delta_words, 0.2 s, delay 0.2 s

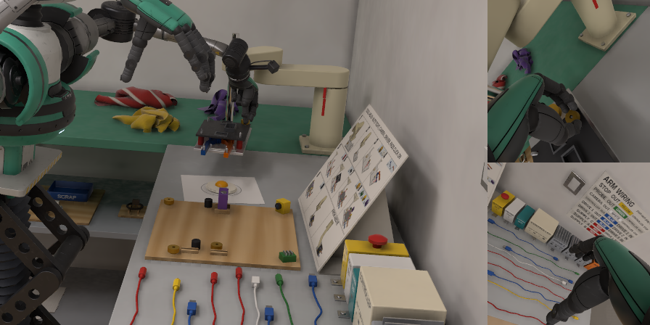R -94 257 1175, 0 100 0, 100 0 -7, 96, tips 15 -12 123, 21 106 124, 4 106 125, -13 107 122, -28 104 102. L 53 575 2194, 1 100 0, -29 0 -96, 17, tips 18 -30 124, 24 -60 124, 7 -64 125, -9 -40 60, -21 -40 54. Base. Camera 713, 2 31 95, 100 -8 0

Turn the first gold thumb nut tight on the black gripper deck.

R right 0t500500500i500500500m500500500r500500500l500500500 L left 1 up 2 away 2 ccw 16 open 9t499506499i500494500m500494499r500500501l501500501 B500500500
